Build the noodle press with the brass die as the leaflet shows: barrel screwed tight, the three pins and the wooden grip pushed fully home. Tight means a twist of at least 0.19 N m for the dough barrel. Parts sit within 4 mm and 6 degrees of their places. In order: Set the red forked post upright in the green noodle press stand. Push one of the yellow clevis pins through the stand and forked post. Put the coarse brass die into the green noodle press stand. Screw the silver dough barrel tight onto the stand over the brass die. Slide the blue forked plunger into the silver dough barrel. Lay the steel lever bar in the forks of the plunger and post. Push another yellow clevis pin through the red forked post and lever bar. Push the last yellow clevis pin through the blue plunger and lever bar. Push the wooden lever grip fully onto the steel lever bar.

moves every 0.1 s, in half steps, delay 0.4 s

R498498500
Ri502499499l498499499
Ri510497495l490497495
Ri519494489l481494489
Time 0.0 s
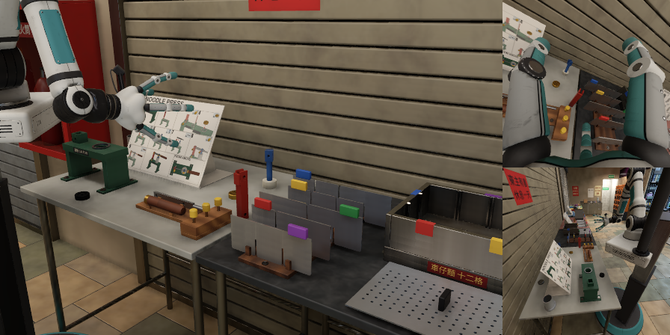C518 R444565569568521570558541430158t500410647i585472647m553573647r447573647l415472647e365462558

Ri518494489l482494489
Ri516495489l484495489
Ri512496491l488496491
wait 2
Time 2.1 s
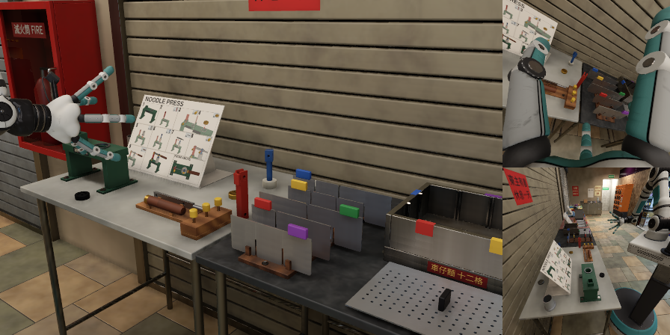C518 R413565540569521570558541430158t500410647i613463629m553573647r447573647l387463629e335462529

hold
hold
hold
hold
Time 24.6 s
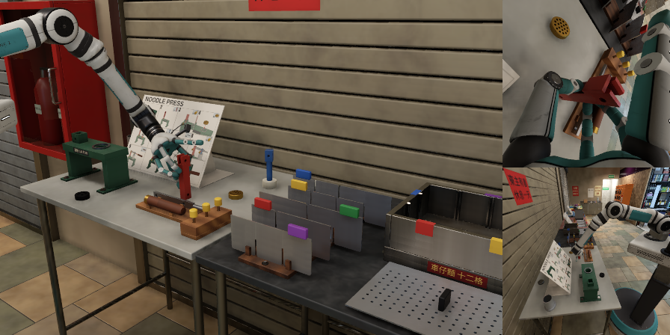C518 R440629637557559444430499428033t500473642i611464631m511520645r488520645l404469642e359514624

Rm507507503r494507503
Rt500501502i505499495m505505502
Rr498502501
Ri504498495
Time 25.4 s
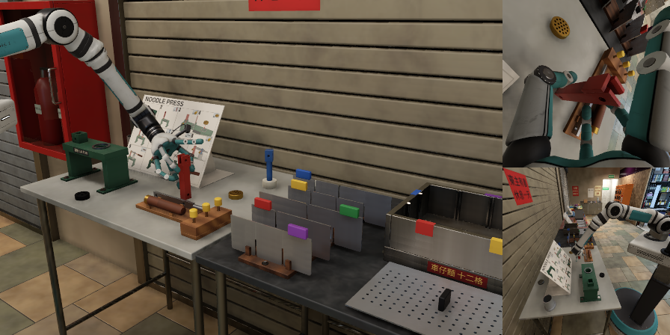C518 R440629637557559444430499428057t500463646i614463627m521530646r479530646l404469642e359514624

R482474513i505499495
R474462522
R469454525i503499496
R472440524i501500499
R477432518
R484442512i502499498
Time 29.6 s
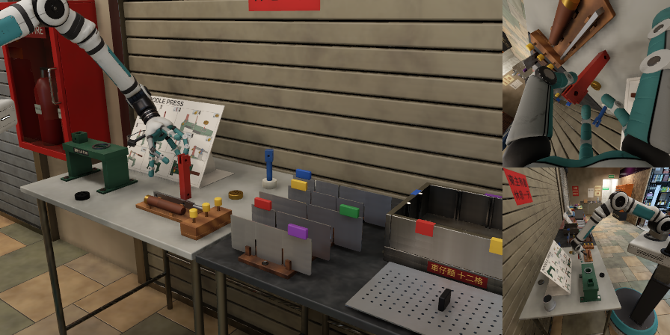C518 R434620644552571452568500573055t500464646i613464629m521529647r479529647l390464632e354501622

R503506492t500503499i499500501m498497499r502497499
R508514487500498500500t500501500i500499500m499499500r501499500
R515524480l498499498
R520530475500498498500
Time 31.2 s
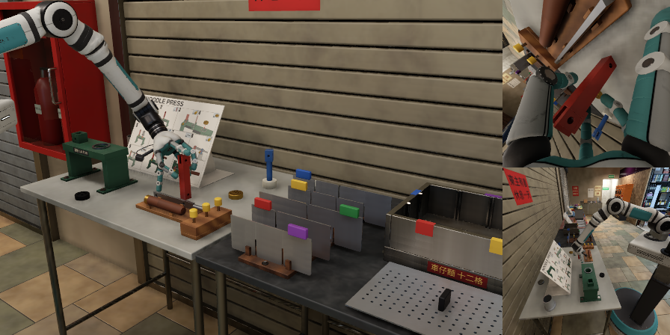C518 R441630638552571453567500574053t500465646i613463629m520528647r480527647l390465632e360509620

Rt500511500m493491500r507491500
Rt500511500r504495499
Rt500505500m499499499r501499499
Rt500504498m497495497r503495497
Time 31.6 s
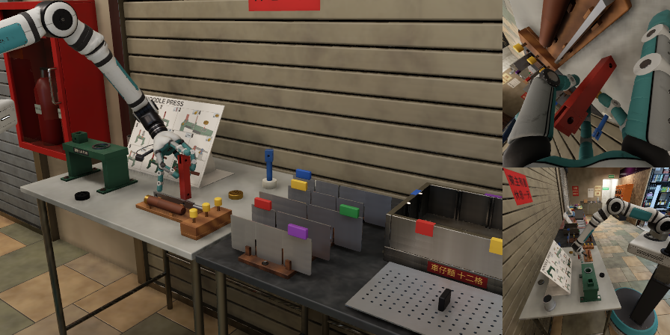C518 R441630638552571453567500575038t500473646i611464631m516522647r484521647l390464632e360509620

Rt500512492i498501502m492487492r509487492l500500499
Rt500521486i495502505m487481488r513480488l503501502
R498494498t500524484i492502507m487480487r513480487l505502504
R498482498i492502506m490481488r510481488l505501504
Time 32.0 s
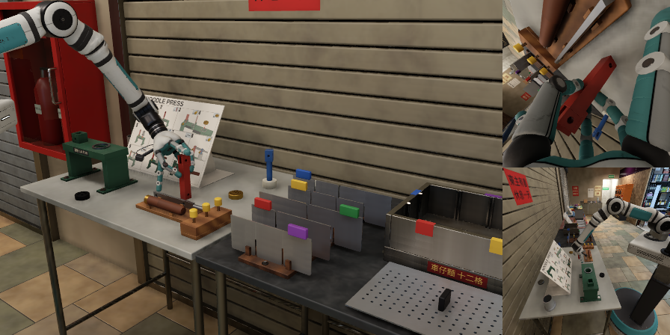C518 R441630638552571453567501575028t500480647i613463629m513518647r487519647l390464632e360509620

R494466499500498500500i493502506m493482489r508481489l503501502
R475442502500492498500i495502504r505480489l501500501
R450428506500484498500i494502504m493482489
R423426512500474500500t500524484i496501503m494482489r504480489l503501502
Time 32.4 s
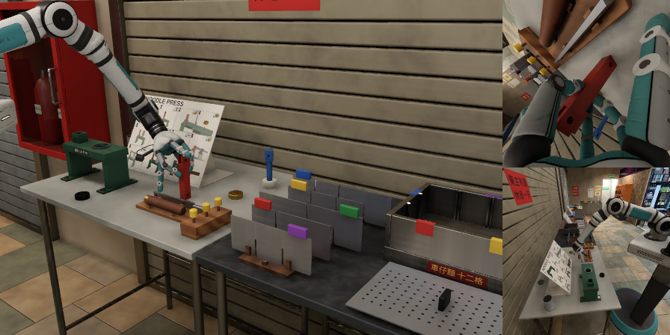C518 R441629637552571453567501575021t500480646i604466637m508515645r493516645l399467639e360508620

R406434515500468500500i498501501m494481489r504479489l502501501
R400442518500466500500i498501501r503479489
R399448520500464500500i500500499m495481489l502501501
R401450522500464500500i503499498r502479489l504501502
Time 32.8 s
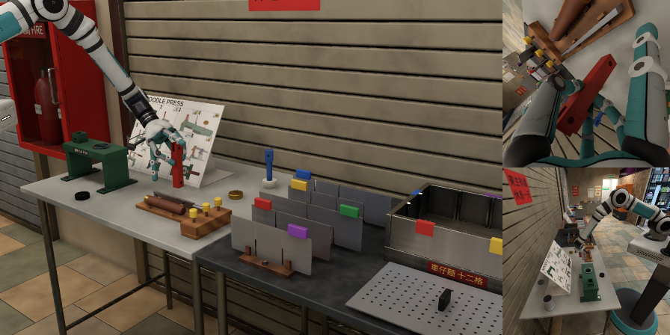C518 R432616639558571460557500582021t500480646i599468641m508515645r493516645l400467640e352492617

R400450526500462502500
R402450530498462502500m496481489r502478489l504501502
R403450533498462500500m497481490r501478489l504501502
R405454537500460500500
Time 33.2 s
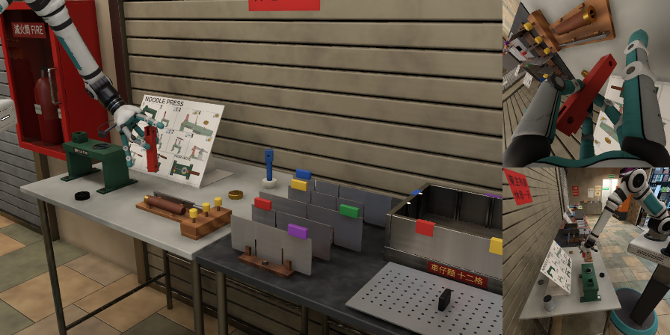C518 R410605645567570478532500595021t500480646i595469643m508515645r492516645l403469641e336475613

R406456541500460500500l504501502
R407458546500458500500
R409458550500458500500m498481491r500479490
R412462554500458500500
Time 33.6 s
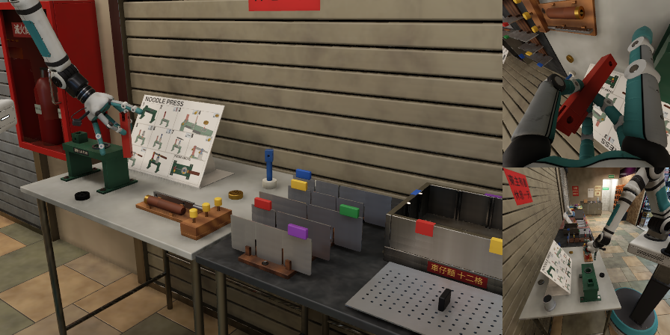C518 R386594654571571501498500600021t500479646i598468641m509515645r492515645l408470644e321463606

R415464559500456500500m499481491r499479490l501501500
R417466563500454502500
R420470568500456502500
R423472573500456500500t500526483m500481491r498478490
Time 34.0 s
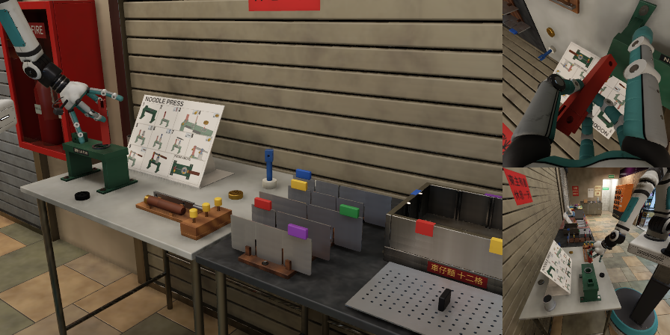C518 R366586667567571524465501594021t500479646i598468641m509514645r492515645l410471645e310457598

R427476575502456500500
R438490571502460500500m501481491r497478490
R451504561500466500500
R472516536500478500500
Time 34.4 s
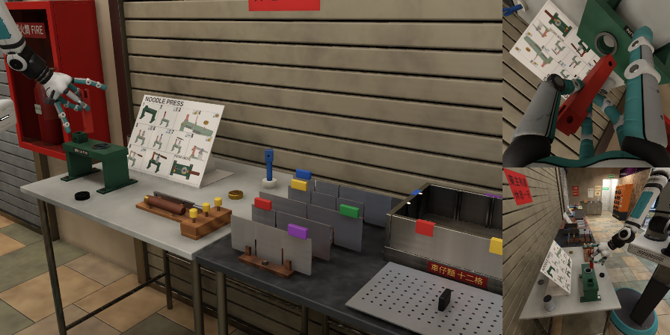C518 R350581681556571542439501579021t500479646i598468641m509514645r492515645l411471645e305455594

R492520513t500526482m502481491r496478490
R500512498
R501502496m503482492r495478491
hold
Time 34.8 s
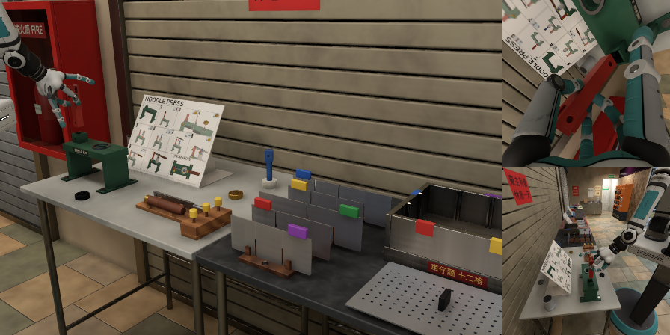C518 R338582694544571555421501562021t500479646i598468641m509514645r491515646l411471645e304456598

R500496498
hold
Rt500527482m505482492r494478490
hold
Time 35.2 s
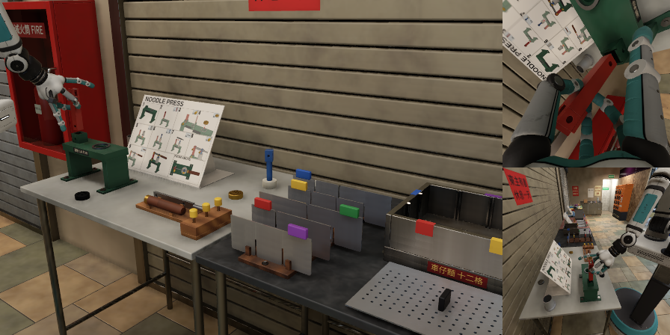C518 R338585695544571555421501561021t500479646i598468641m509514645r491514646l411471645e304457600

hold
R501496496
R503496496m505482493r493479491
hold
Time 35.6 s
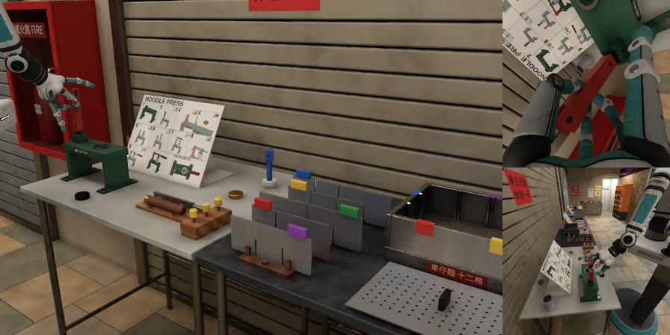C518 R339585695544571555421501562021t500479646i598468641m509514645r491514646l411471645e304457600

hold
hold
R494506497502504500500
R492516497504508501500
R494524499504506501500
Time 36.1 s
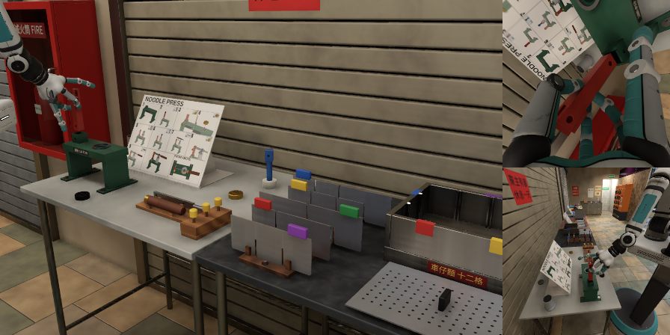C518 R339585695544571555421501562022t500479646i598468641m510514646r490514646l411471645e304457600

R496524497
R499526496
R501524496500500500500
R501522496
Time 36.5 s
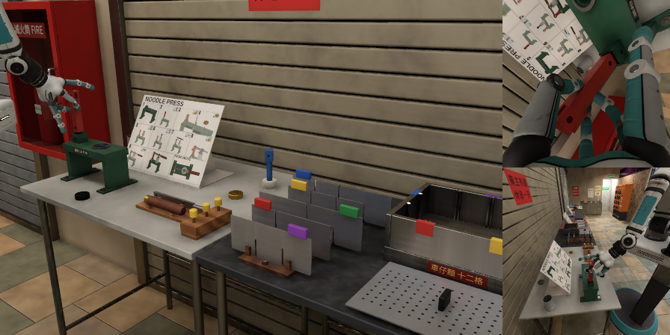C518 R338588695546570554424500564022t500479646i598468641m511514646r490514646l411471645e304459604

R498516498
R499508496
R499498496
hold
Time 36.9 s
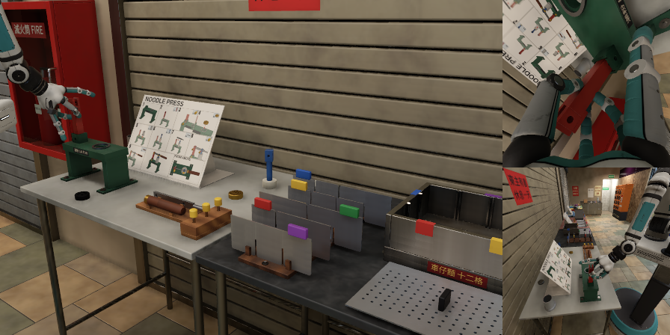C518 R338595695546570555424499565022t500479646i598468641m511514646r490514646l411471645e304463609

hold
R500500498t500522487i501500499m500488495r499485494
Rt500508496m501496498r499495498
Rt500499500i501500500m501500500r499500500
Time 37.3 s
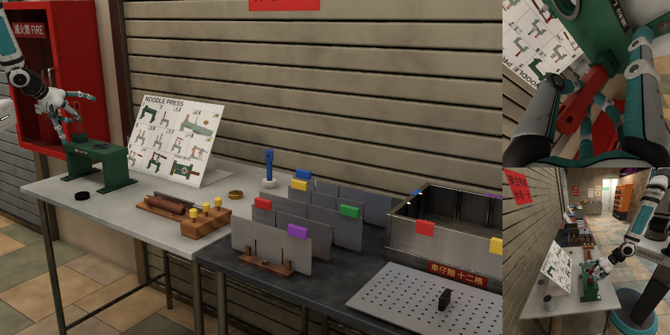C518 R338596695546570555424499565022t500478646i598468641m511514646r489514646l411471645e305463610

Rm501500500r499500500
Rt500499500m501500500r499500500
Rm501500500r499500500
Rt500498500i500499500m503502500r498502500
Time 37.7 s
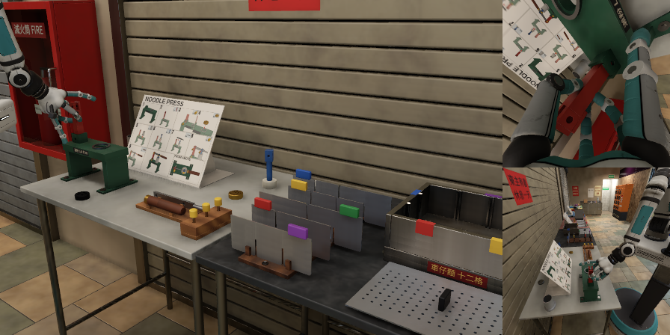C518 R338596695546570555424499565024t500477646i596469643m511515646r489515646l411471645e305463611

Rt500494499i505498497m507507500r494507499l492497496
Rt500492499i509497493m507509500r494508499l487496493
Rt500495500i507498495m504506500r496506500l487495492
R498496498t500500501i510497491m501503501l487496491
R495490491l489496491
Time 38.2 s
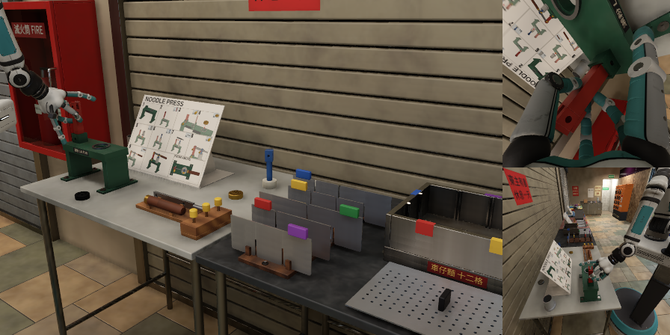C518 R338597695546570555424499565029t500475647i598468641m512517646r487517646l411471645e305463611

R490482484t500502500i506498495l491497493
R484472477i505499496l494498495
R477464468
R474462459i501500499
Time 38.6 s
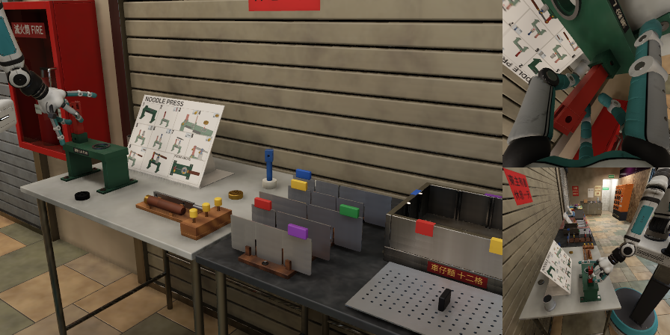C518 R338596695546570555424499565044t500469647i607465635m517524646r483523646l395466636e304463610

R475468453
R479480444
R482490438i502499498
R488496451
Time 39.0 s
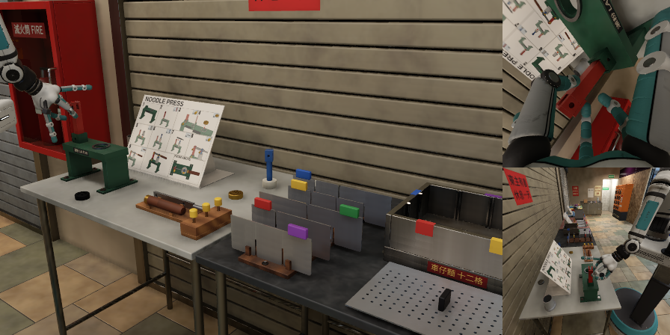C518 R333589688545570555424499565043t500471647i613464629m517524647r483524646l388464630e302457600

R493498468
R496500485i501500499
hold
hold
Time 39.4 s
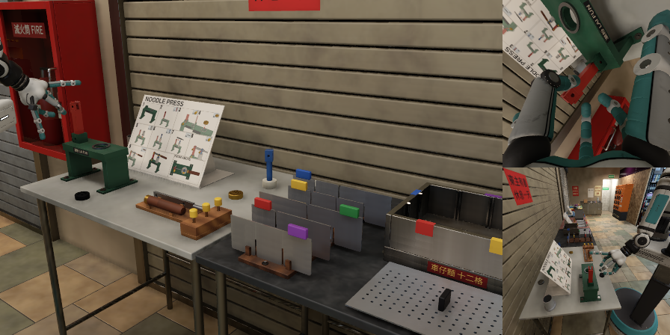C518 R329586677546570555424499565043t500471647i612464631m517524647r483524646l388464630e300453591

hold
B499499500
B495493500
R501498496 B487483500
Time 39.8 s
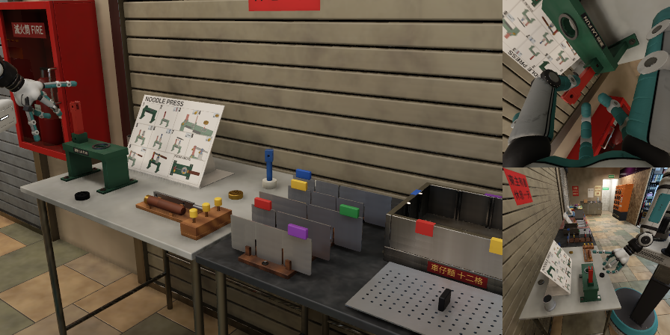C518 R328586675546570555424499565043t500471647i613464629m517524647r483524646l388464630e300453590

B478472500
B473465500
B473465500
B477470500
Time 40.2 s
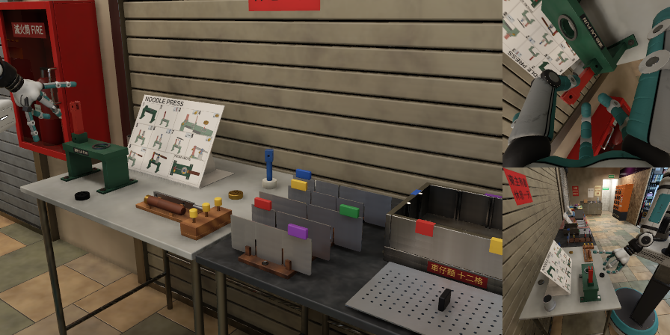C518 R326587672545571554424499565043t500471647i613464629m517524647r483524646l388464630e297453586

B484480500
B494492501
hold
hold
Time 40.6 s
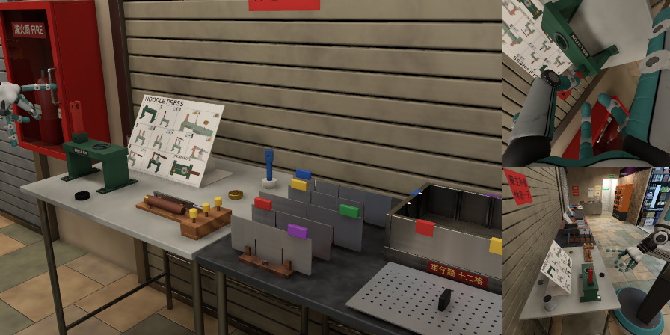C518 R314586655546570555424499565043t500471647i613464629m517524647r483524646l388464630e286453571

hold
hold
hold
hold
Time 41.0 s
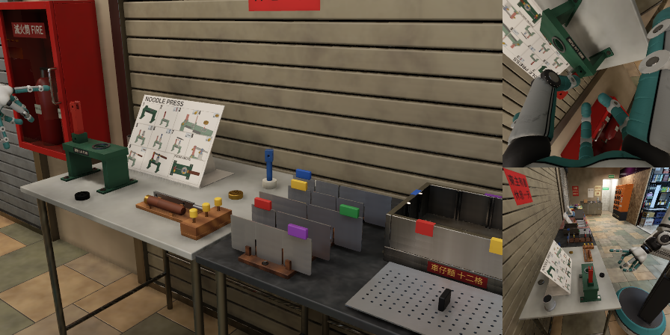C518 R313586655545571554424499565043t500471647i613464629m517524647r483524646l388464630e285453570

hold
hold
R514500498498502498500t500502500m499498500r501498501
R533502497494506497500t500505498i499500501m497496498r502497499l501500501
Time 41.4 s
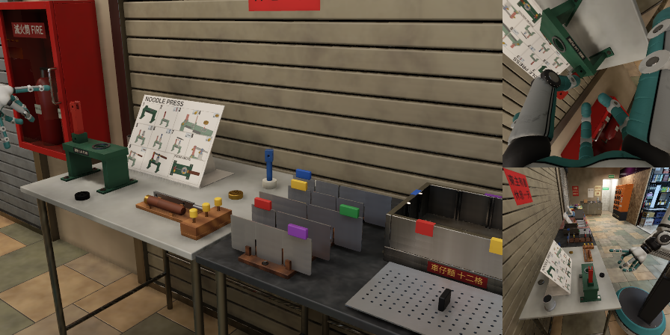C518 R313586654545570555424499565043t500471647i613464629m517524647r483524646l388464630e285453569

R561506496488512496500t500501500i500499500m499498500r501500500l499500499
R586510494485518493500t500502499i499500500m499498499r501498499
R604514487481520493500t500506498i498501502m497495498r504495498l503501503
R613516480479522494500t500501500i500501500m499499500r500499500l500499500
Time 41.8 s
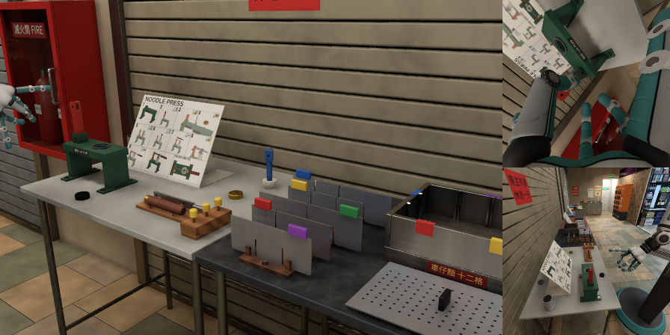C518 R316586654547571552425502566039t500473646i613464629m516522647r483523647l388464630e285453570

R614518472478522498500t500498501i501500499m501502501r499501501
R613520468477522502500l499500499
R612520462477520504500
R609522455479518507500
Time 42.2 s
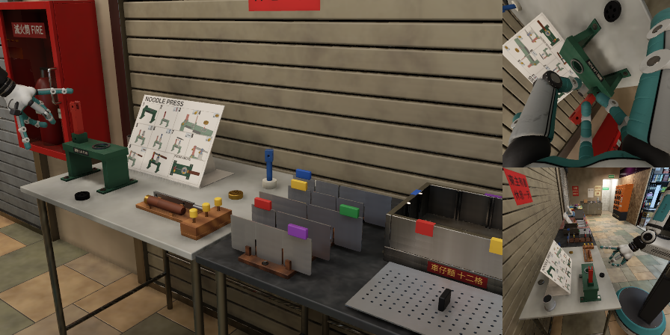C518 R342590650558575531437516576032t500477645i612464630m514519645r486520645l388463630e292456576

R605524450480518509500
R602526446482518513500
R601526442483516515500
R599526439487514516500
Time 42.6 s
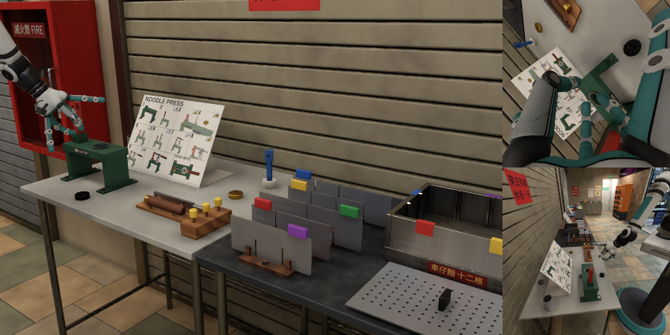C518 R367596641557582510448527581038t500473646i613464629m516522647r484522646l388464630e303460581

R596528435491512517500
R594528432495512517500
R593526430499510518500
R591526428501508516500
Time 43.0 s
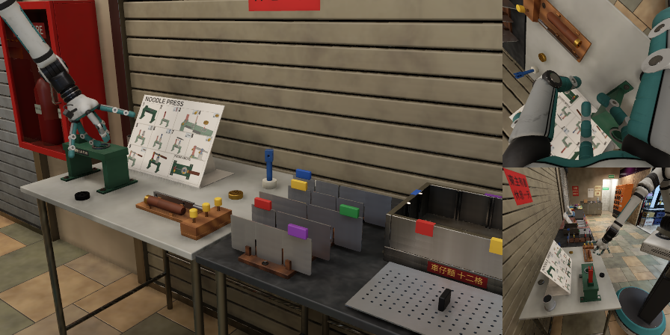C518 R389603628546589494454530584038t500473646i613464629m516522647r484522647l387464629e318466583

R590526424506508515500
R588524421508506513500
R586520419510504512500
R582518418513504508500
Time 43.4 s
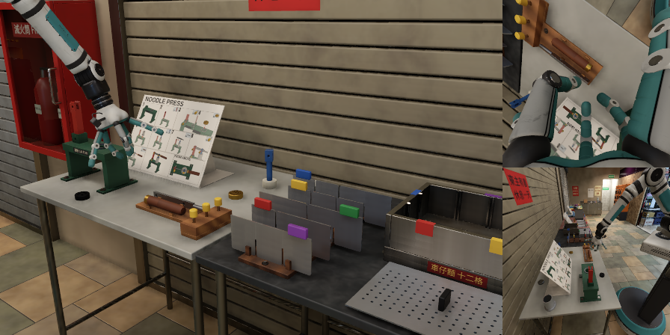C518 R407609614534594490457525587038t500473646i613464629m516522647r484522647l387464629e333473578

R581516414513504504500
R579516412514504502500
R576514409514502498500
R572512406513502496500
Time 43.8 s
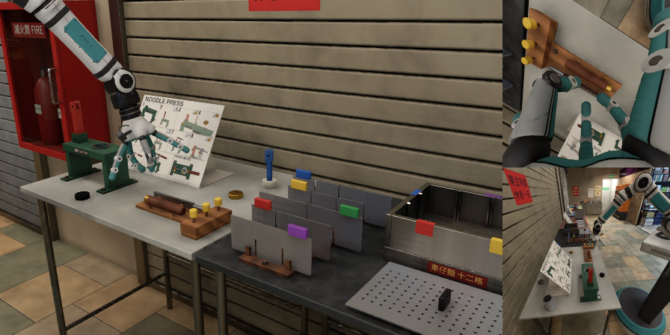C518 R429615594523597498459512591038t500473646i613464629m516522647r484522647l387464629e347480569

R565516413511502494500
R555520426509502493500
R536522453505502495500
R520520479
